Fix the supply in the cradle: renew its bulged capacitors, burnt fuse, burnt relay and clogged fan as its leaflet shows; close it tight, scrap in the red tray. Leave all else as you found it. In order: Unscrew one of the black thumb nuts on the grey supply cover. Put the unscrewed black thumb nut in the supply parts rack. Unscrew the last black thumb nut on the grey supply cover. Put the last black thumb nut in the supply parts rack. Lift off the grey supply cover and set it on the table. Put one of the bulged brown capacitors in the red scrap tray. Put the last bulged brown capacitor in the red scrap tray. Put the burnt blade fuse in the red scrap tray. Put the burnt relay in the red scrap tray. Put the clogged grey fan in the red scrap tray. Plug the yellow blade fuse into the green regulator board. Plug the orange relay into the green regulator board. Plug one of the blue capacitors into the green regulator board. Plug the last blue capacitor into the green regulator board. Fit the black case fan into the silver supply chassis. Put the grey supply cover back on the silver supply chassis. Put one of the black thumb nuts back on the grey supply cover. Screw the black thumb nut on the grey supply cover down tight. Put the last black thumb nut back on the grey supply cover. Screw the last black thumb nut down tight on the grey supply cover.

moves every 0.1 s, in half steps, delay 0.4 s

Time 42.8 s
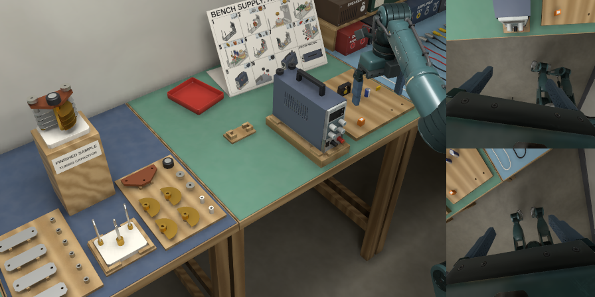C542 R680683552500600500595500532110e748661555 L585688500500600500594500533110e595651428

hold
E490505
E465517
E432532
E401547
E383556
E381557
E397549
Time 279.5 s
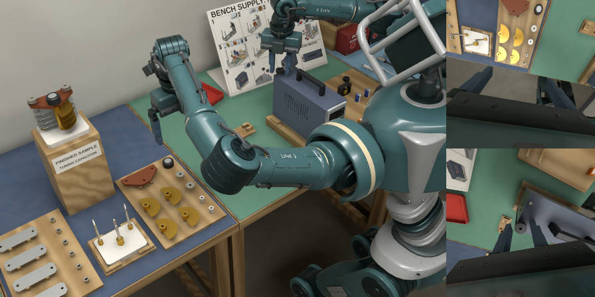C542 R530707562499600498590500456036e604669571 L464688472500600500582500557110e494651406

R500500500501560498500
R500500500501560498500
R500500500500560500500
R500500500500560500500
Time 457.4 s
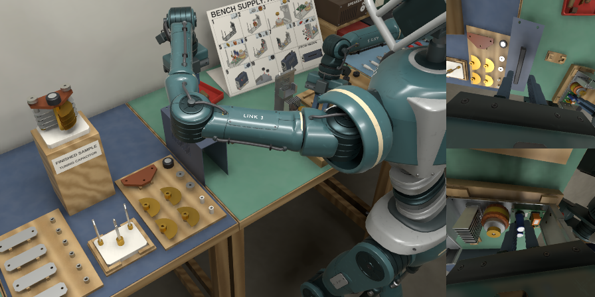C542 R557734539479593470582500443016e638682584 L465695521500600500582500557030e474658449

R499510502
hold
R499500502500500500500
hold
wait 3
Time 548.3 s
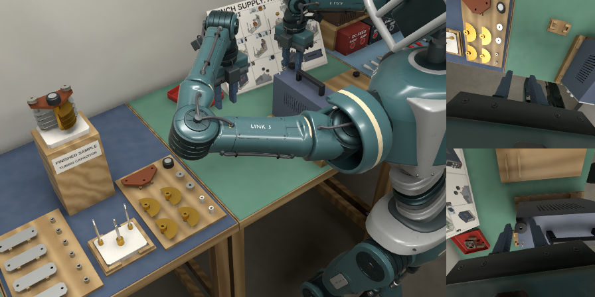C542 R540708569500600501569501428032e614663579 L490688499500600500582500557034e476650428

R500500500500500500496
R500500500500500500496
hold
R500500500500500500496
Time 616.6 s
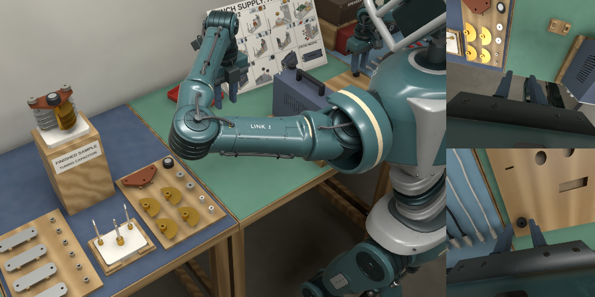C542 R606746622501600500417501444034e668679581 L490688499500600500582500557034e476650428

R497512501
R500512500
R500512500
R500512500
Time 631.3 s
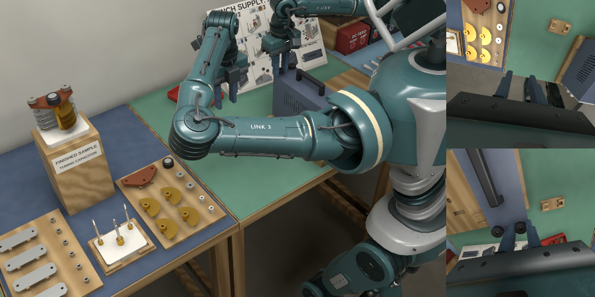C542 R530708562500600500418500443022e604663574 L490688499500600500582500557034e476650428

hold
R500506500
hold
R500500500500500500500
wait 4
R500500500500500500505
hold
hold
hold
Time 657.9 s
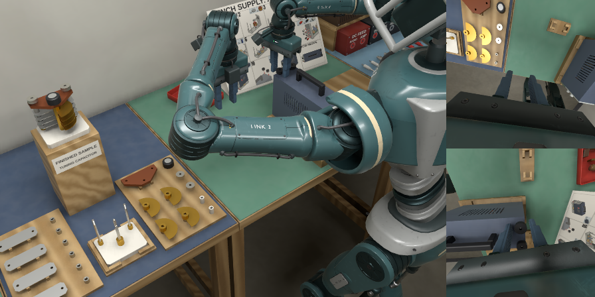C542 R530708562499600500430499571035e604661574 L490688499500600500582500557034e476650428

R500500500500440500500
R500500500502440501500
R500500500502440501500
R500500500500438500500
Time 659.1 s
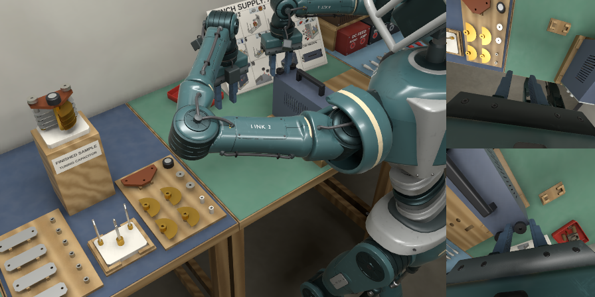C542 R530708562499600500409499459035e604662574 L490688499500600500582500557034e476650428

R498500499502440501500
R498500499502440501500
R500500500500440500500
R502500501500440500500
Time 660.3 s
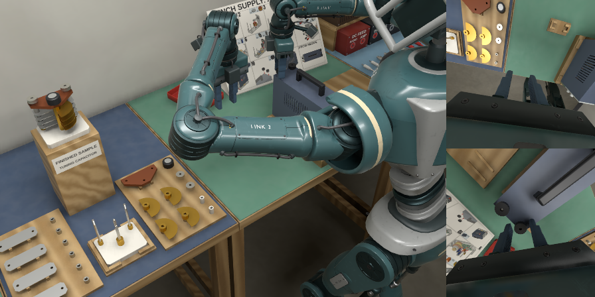C542 R530708562499600499525499403035e604662574 L490688499500600500582500557034e476650428

R500500500500472500500
hold
hold
hold
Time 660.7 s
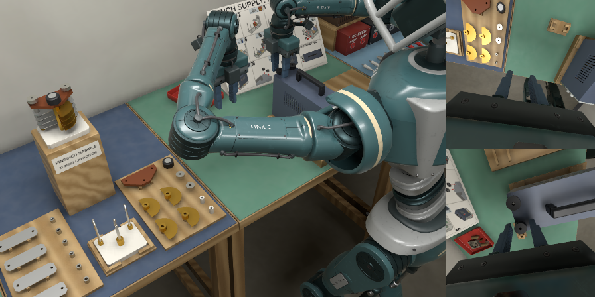C542 R530708562500600499564499424035e604662574 L490688499500600500582500557034e476650428

hold
R502500501
hold
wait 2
R500500500500500500496
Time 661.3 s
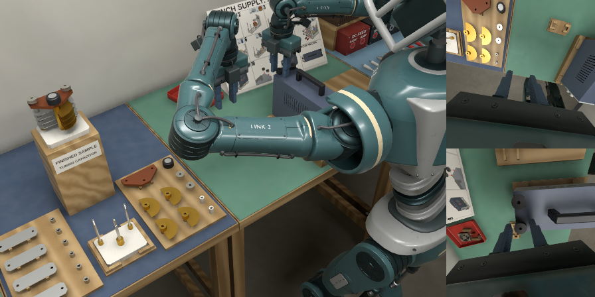C542 R530708562500600499570499429035e604662574 L490688499500600500582500557034e476650428

hold
R500500500500500500496
R500500500500500500496
R500500500500500500496
R500500500500500500496
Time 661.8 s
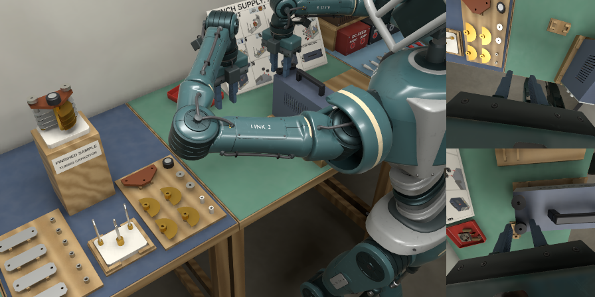C542 R530708562500600499570499429031e604662574 L490688499500600500582500557034e476650428

R500500500500500500496
R500500500500500500496
hold
R500500500500500500496
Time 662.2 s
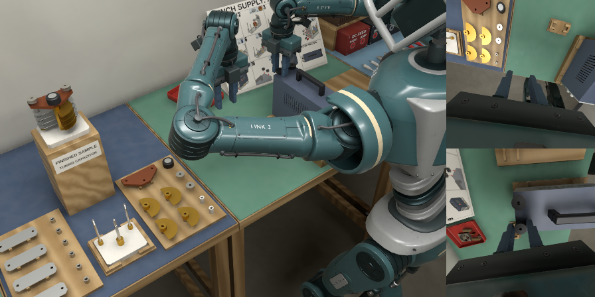C542 R530708562500600499570499429023e604662574 L490688499500600500582500557034e476650428

hold
R500500500500500500505
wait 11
R500500500500512500500
R500500500500542500500
R500500500500568500500
R500500500500578500500
R500500500500578500500
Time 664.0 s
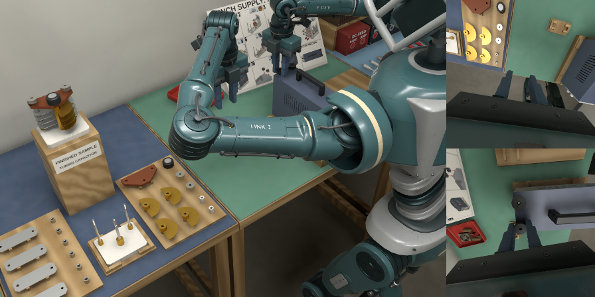C542 R530708562500600499569499428022e604662574 L490688499500600500582500557034e476650428

R500500500500578500500
R500500500498578499500
R500500500498578499500
R498500499500580500500
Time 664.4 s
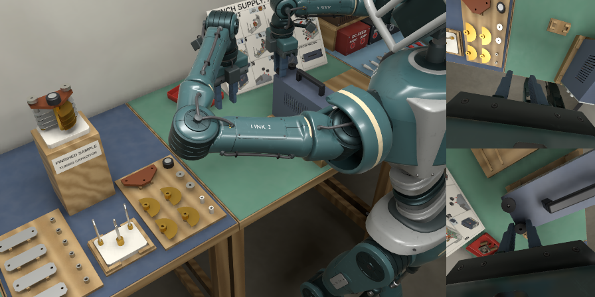C542 R530708562499600499526500403022e604662574 L490688499500600500582500557034e476650428

R498500499500580500500
R498500499500578500500
R500500500499578502500
R500500500499578502500
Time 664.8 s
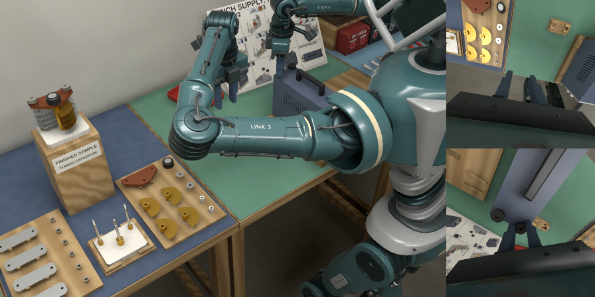C542 R530708562499600500467499406022e604662574 L490688499500600500582500557034e476650428

R500500500498578499500
R498500499498578499500
R498500499500578500500
R498500499500578500500
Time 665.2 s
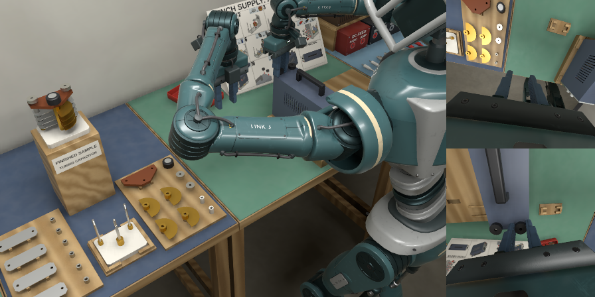C542 R530708562499600500419499441022e605662574 L490688499500600500582500557034e476650428

R500500500500578500500
R500500500500578500500
R500500500500578500500
R500500500500580500500
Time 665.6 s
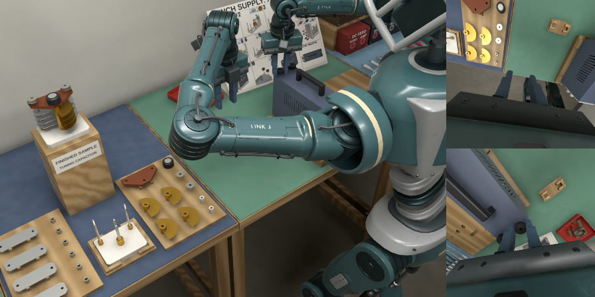C542 R530708562499600500400499496022e604661574 L490688499500600500582500557034e476650428

R500500500499566502500
R500500500499534502500
R500500500500510500500
hold
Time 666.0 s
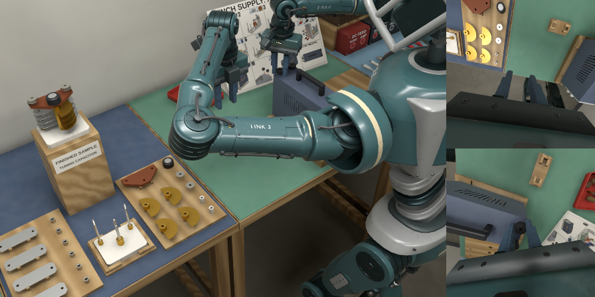C542 R530708562500600501415499553022e604661574 L490688499500600500582500557034e476650428

hold
R500500500500500500515
R500500500500500500513
hold
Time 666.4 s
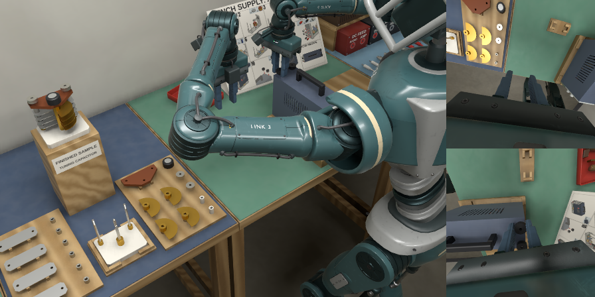C542 R530708562499600501430499571022e604660574 L490688499500600500582500557034e476650428

hold
hold
hold
hold
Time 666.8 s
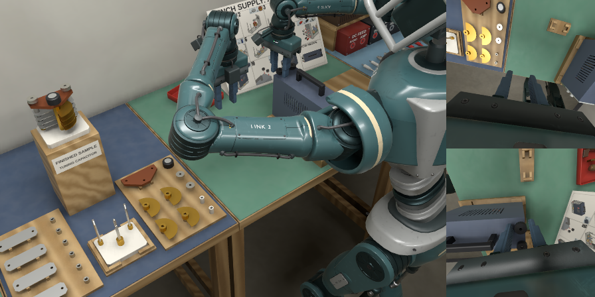C542 R530708562499600501430499571035e604661574 L490688499500600500582500557034e476650428

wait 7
R500500500500490500500
R500500500500466500500
R500500500500448500500
R500500500500440500500
R500500500500438500500
R501500503500440500500
R501500503502440501500
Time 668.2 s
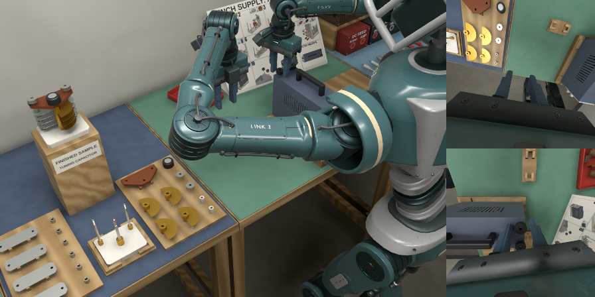C542 R530708562499600501419499558035e604661574 L490688499500600500582500557034e476650428

R500500500502440501500
R499500497500440500500
R498500499500438500500
R500500500500438500500
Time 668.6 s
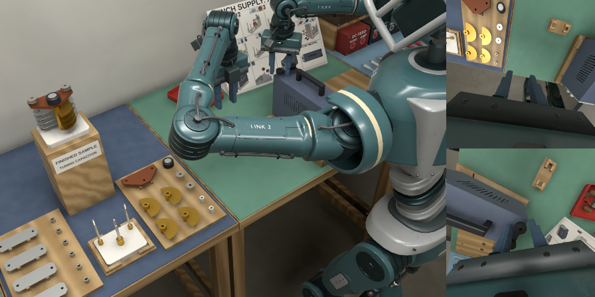C542 R530708563499600500401499516035e605661574 L490688499500600500582500557034e476650428

R500500500500440500500
R500500500500440500500
R500500500500440500500
R500500500500440500500
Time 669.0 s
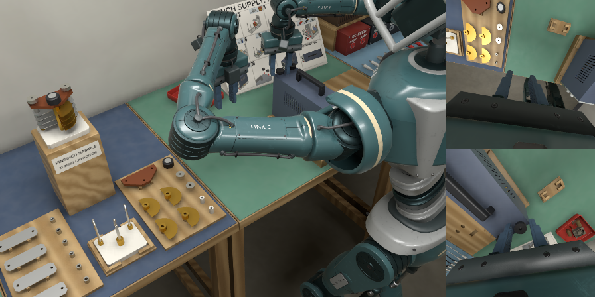C542 R530708562498600500405499470035e605661574 L490688499500600500582500557034e476650428

R500502500500440500500
R500502500502440501500
R500500500502440501500
R500498500500438500500
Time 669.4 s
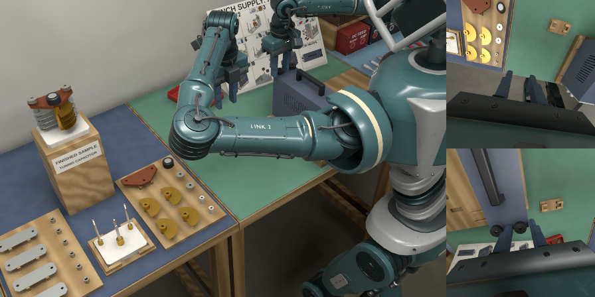C542 R530708562499600499428499430035e604662574 L490688499500600500582500557034e476650428

R500500500500438500500
R500500500500440500500
R500500500500440500500
R501500498500440500500
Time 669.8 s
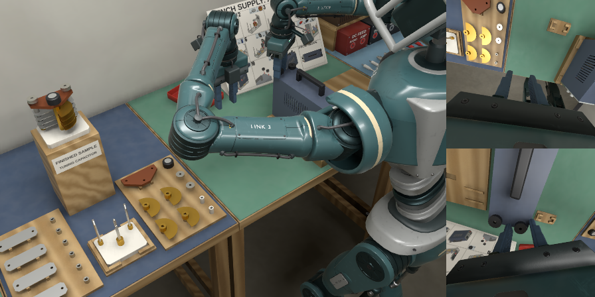C542 R530708562499600500467499406035e604662574 L490688499500600500582500557034e476650428

R501500498500440500500
R500500500500440500500
R500500500500438500500
R500500500500438500500
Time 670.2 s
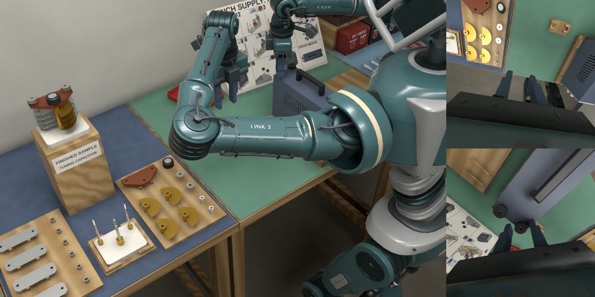C542 R530708562499600499513499401035e604662574 L490688499500600500582500557034e476650428

R500500500500450500500
R502500501500474500500
hold
R499500502
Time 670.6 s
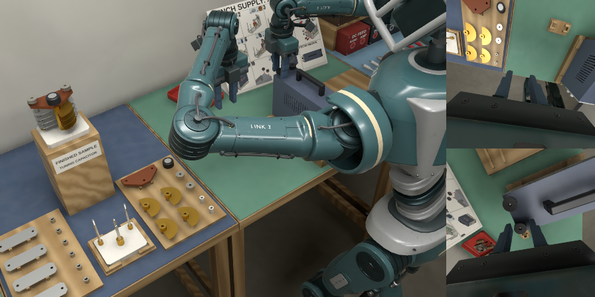C542 R530708562500600499556499417035e604662574 L490688499500600500582500557034e476650428

R497500501500500500500
hold
hold
hold
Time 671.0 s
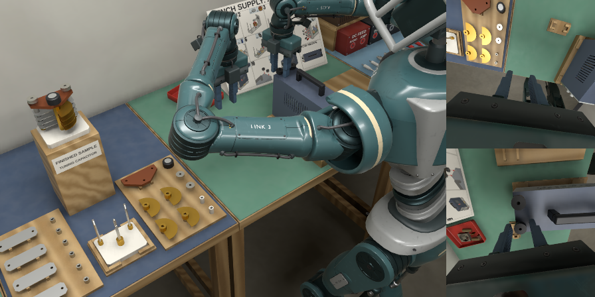C542 R530708562500600499570499429035e604662574 L490688499500600500582500557034e476650428

R500500500500500500496
hold
R500500500500500500496
R500500500500500500496
R500500500500500500496
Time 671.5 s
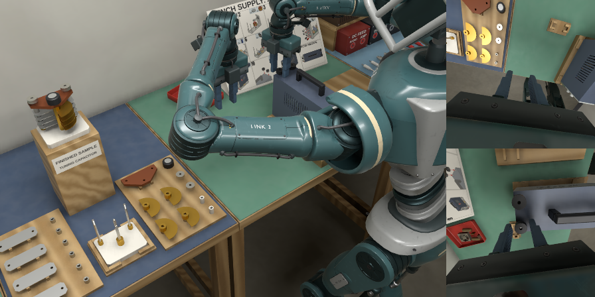C542 R530708562500600499570499429035e604662574 L490688499500600500582500557034e476650428

R500500500500500500496
R500500500500500500496
R500500500500500500496
hold
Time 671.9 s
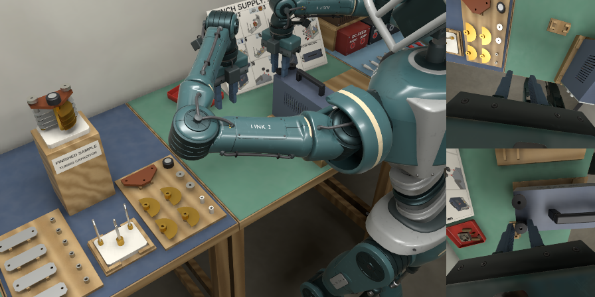C542 R530708562500600499570499429025e604662574 L490688499500600500582500557034e476650428

R500500500500500500496
hold
hold
R500500500500500500505
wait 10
R500500500500512500500
R500500500500544500500
R500500500500568500500
R500500500500576500500
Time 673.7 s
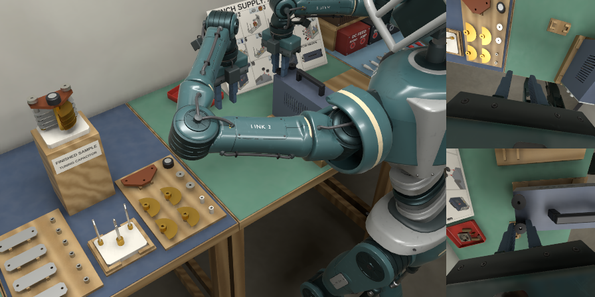C542 R530708562500600499570499429022e604662574 L490688499500600500582500557034e476650428

R500500500500578500500
R500500500500580500500
R500500500500580500500
R500500500500578500500
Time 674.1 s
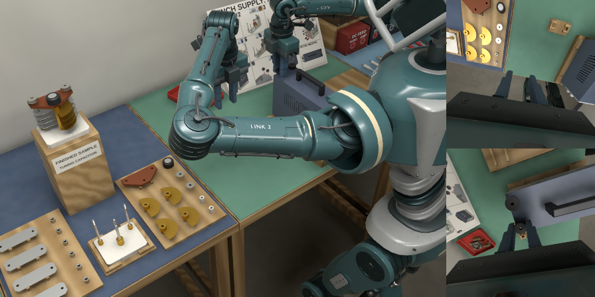C542 R530708562499600499540499408022e604662574 L490688499500600500582500557034e476650428

R500500500500578500500
R500500500498578499500
R500500500498578499500
R500500500500578500500
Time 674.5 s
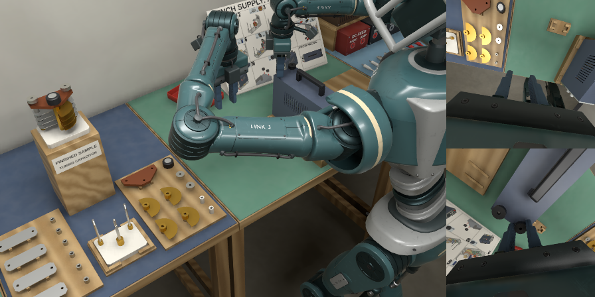C542 R530708562499600499481499402022e605662574 L490688499500600500582500557034e476650428

R500500500500578500500
R500500500500578500500
R500500500500578500500
R500500500500580500500
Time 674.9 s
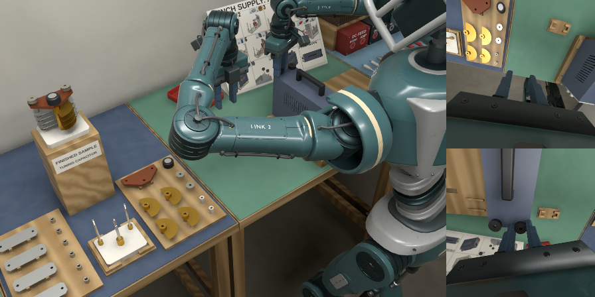C542 R530708562499600500429499429022e605662574 L490688499500600500582500557034e476650428

R500500500498580499500
R500500500498578499500
R500500500500578500500
R500500500500578500500
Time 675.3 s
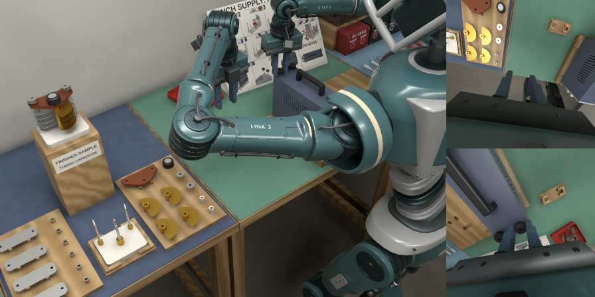C542 R530708562499600501402499481022e605661574 L490688499500600500582500557034e476650428

R500500500500578500500
R500500500500566500500
R500500500500536500500
hold
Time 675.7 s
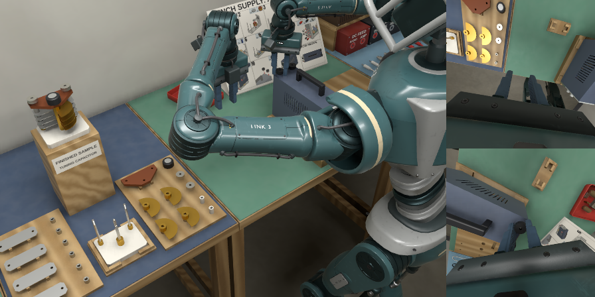C542 R530708562499600501409499540022e605661574 L490688499500600500582500557034e476650428

hold
R500500500500500500514
R500500500500500500513
hold
